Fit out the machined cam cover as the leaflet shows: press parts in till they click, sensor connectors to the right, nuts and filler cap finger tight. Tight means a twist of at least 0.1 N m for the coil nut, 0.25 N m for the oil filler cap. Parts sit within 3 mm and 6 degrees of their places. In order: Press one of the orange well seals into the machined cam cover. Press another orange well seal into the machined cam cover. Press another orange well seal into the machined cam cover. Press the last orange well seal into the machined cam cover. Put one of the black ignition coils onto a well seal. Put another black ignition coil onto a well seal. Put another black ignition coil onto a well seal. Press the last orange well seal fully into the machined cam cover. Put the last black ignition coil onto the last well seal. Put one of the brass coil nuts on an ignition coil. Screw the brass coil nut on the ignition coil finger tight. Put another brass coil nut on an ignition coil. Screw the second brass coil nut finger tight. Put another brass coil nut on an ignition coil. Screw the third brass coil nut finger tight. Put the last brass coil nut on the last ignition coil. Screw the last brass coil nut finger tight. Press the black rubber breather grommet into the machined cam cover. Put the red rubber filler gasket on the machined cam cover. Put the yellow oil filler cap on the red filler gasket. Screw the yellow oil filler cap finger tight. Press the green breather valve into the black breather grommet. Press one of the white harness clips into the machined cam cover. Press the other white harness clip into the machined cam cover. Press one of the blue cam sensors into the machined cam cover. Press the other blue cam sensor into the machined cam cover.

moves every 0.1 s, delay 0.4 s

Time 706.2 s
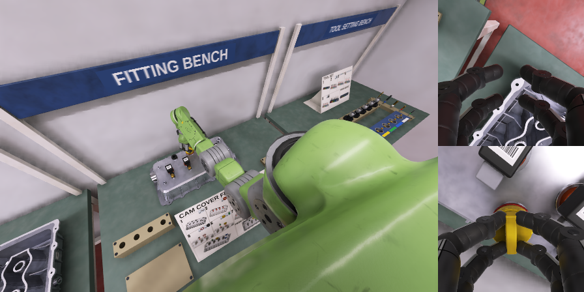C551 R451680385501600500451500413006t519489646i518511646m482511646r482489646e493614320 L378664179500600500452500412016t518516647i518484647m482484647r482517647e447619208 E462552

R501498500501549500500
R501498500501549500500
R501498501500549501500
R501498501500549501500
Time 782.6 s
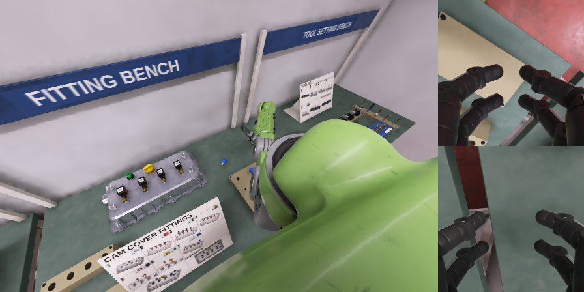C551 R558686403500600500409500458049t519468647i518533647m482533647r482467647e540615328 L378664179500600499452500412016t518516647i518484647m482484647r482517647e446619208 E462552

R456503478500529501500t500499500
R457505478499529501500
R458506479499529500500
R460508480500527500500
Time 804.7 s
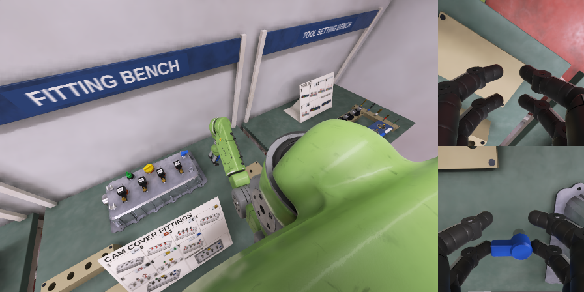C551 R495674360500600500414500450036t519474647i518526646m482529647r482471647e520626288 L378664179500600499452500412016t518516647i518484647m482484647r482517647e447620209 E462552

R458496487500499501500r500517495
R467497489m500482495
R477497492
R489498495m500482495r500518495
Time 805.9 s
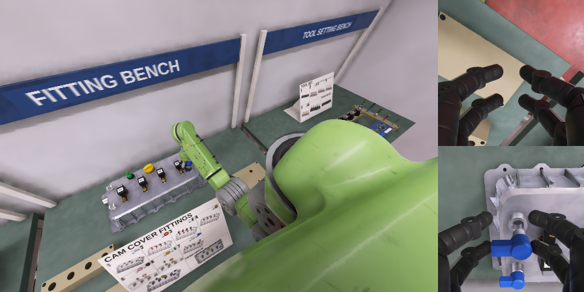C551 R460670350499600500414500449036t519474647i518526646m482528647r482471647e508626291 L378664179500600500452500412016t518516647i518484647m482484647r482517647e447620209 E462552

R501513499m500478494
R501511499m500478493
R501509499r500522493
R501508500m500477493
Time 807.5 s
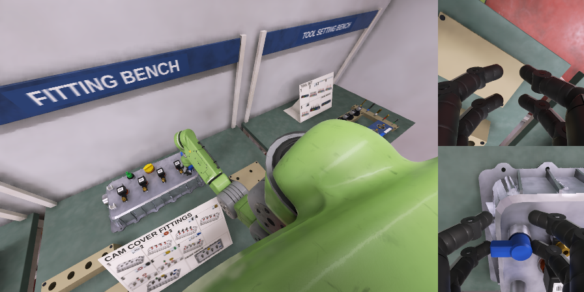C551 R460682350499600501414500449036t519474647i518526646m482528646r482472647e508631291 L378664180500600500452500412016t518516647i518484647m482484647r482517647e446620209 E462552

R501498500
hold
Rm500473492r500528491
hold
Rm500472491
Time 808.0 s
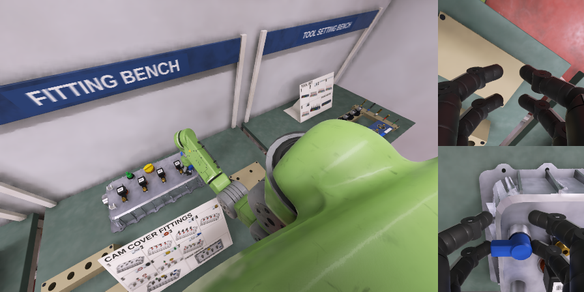C551 R460681350499600500414500449036t519474647i518526646m482528647r482472647e509631290 L378664179500600500452500412016t518516647i518484647m482484647r482517647e447620209 E462552

R501500500
R501504500r500528490
R501505499r500529490
R501505499m500471490
R501504500
R501502500
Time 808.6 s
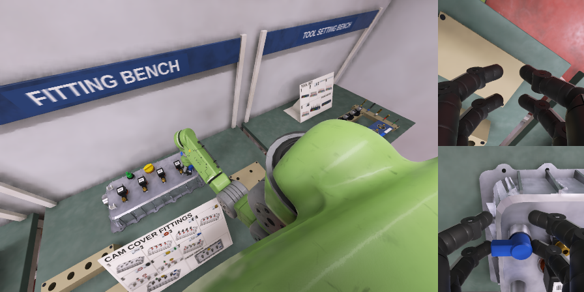C551 R460681350499600500414500449036t519474647i518526646m482528647r482472647e508631291 L378664179500600500452500412016t518516647i518484647m482484647r482517647e447620209 E462552

Rt500494500i500506500m500476492r500524492
Rt500491500i500509500m500480493r500520493
Rm500482493r500519493
Rm500483493r500518493
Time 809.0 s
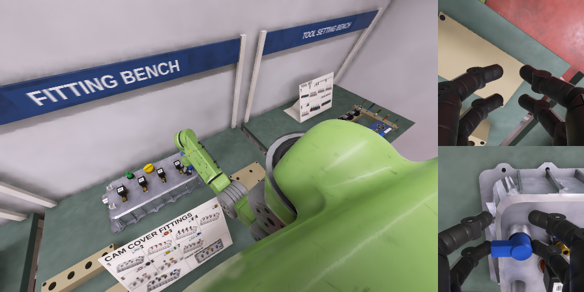C551 R460681351499600501414500449036t519474647i518526646m482528647r482472647e508631291 L378664180500600500452500412016t518516647i518484647m482484647r482517647e446620209 E462552

Rm500484494r500516494
Rm500485495r500515495
Rm500486496r500514496
Rm500487497r500512497
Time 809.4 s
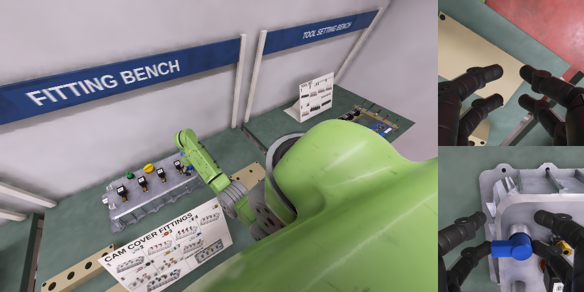C551 R460681350499600501414500449051t519466647i518533647m482529646r482472646e509631291 L378664180500600500452500412016t518516647i518484647m482484647r482517647e447620209 E462552

Rm500488497r500511497
Rm500489498r500510498
Rm500490498r500509498
Rm500491499r500508499
Rm500492499r500507499
Rt500498500i500502500m500495500r500504500
Rm500496500r500502500
Rm500498500r500501500
Rm500499500r500500501
Rm500500501r500499501
Rm500501501r500498501
Rm500502501r500497500
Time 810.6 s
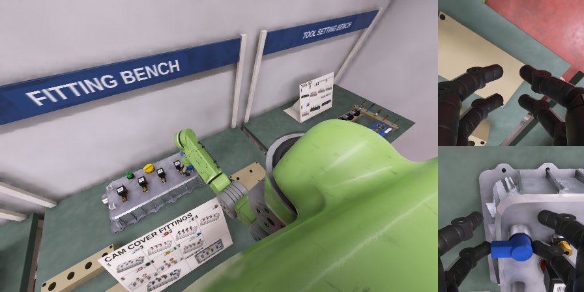C551 R460682350499600500414500449056t519464647i518536646m482530646r482470646e509631291 L378664179500600500452500412016t518516647i518484647m482484647r482517647e447620209 E462552

Rm500503500r500495500
R501499499m500504500
Rm500504500r500497500
Rm500503500r500498500
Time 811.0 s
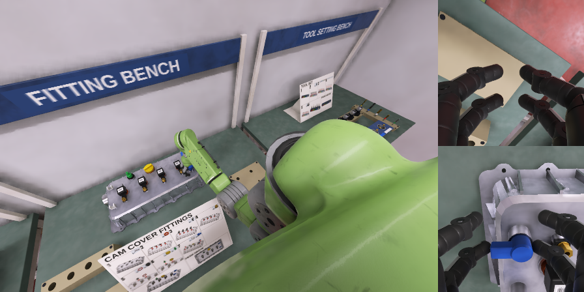C551 R461682350499600500414500449057t519464647i518536646m482531647r482469647e509631290 L378664179500600500452500412016t518516647i518484647m482484647r482517647e447620209 E462552

R501495499
R501486500
R501476500m500501500
R501466499
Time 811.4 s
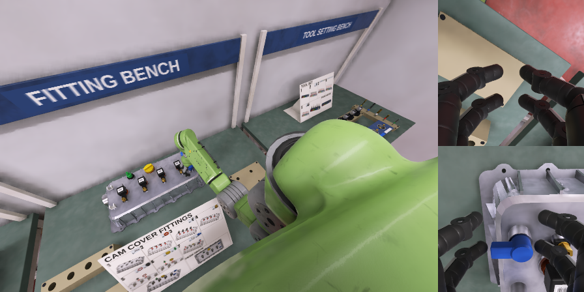C551 R460682350499600500414500449057t519464647i518536646m482535647r482464646e509631290 L378664179500600500452500412016t518516647i518484647m482484647r482517647e447620209 E462552

R500461499e496477504
R500460499
R501464499
R501473500
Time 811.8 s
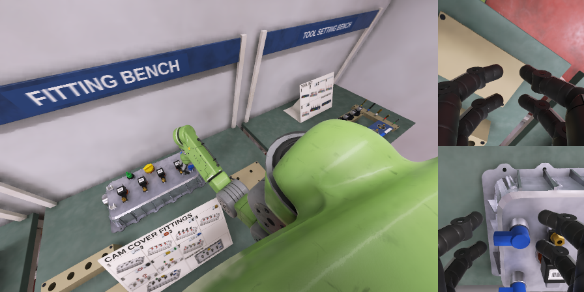C551 R461674350499600500414500449057t519463647i518536646m482536647r482464646e508629291 L378664179500600500452500412016t518516647i518484647m482484647r482517647e447620209 E462552

R501484500
hold
hold
hold
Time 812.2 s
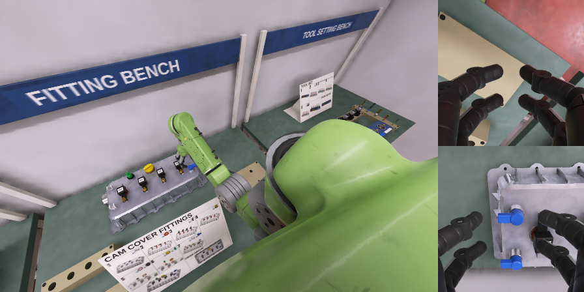C551 R460658350499600501414499449057t519463647i518536646m482536647r482464646e507619292 L378664179500600500452500412016t518516647i518484647m482484647r482517647e447620209 E462552

hold
hold
hold
R502499499
hold
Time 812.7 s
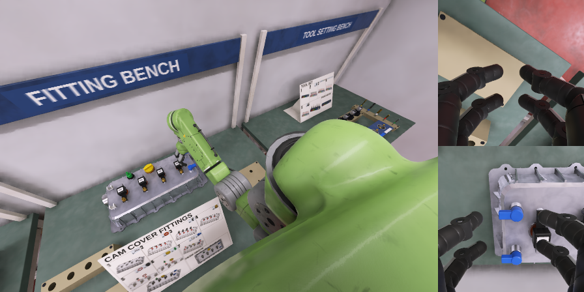C551 R460656350499600500414500449057t519463647i518536646m482536647r482464646e507617293 L378664179500600500452500412016t518516647i518484647m482484647r482517647e447620209 E462552

hold
hold
hold
hold
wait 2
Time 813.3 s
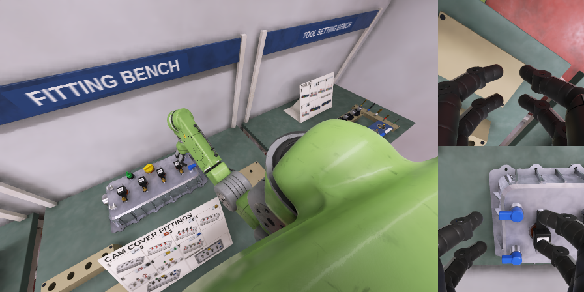C551 R461655350499600500414500449057t519463647i518536646m482536647r482464646e507617292 L378664179500600500452500412016t518516647i518484647m482484647r482517647e447620209 E462552

hold
hold
hold
hold
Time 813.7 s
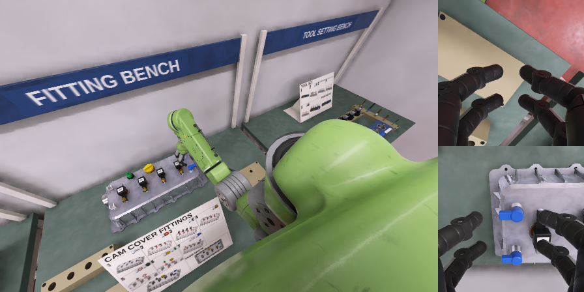C551 R461655350499600500414500449057t519463647i518536646m482536647r482464646e507617292 L378664179500600500452500412016t518516647i518484647m482484647r482517647e447620209 E462552

hold
hold
hold
hold
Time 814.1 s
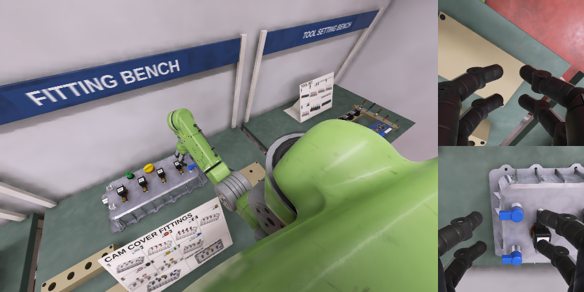C551 R461655350499600500414500449057t519463647i518536646m482536647r482464646e507617292 L378664179500600500452500412016t518516647i518484647m482484647r482517647e447620209 E462552

done
